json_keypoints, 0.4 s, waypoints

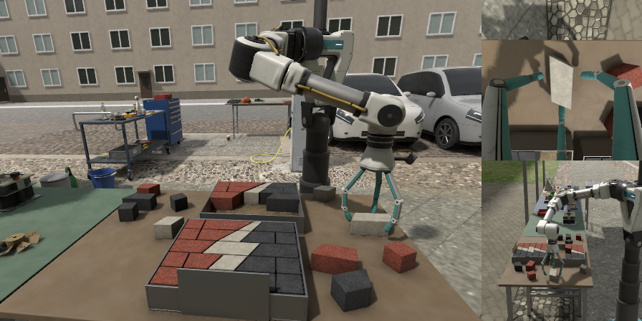R 506 -146 42, 0 0 -100, 60 -80 0, 90, tips 0 -51 199, 46 26 200, -44 25 199. Base. Camera 1026 -657 404, -92 26 -28, 28 96 -2
{"arm": {"points": [505.9, -145.4, 161.6, 472.7, -101.9, 41.4, 539.2, -189.8, 41.8], "thumb": [0.0, -50.8, 199.2], "index": [45.8, 26.1, 199.6], "middle": [-44.3, 25.5, 199.3]}, "base": [0.0, 0.0, 0.000]}

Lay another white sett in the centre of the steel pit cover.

{"arm": {"points": [506.1, -145.2, 159.3, 475.8, -105.3, 39.2, 536.2, -185.4, 39.3], "thumb": [0.0, -43.2, 199.2], "index": [39.7, 23.0, 199.6], "middle": [-42.8, 25.1, 199.3]}, "base": [-0.1, -0.1, 0.000]}
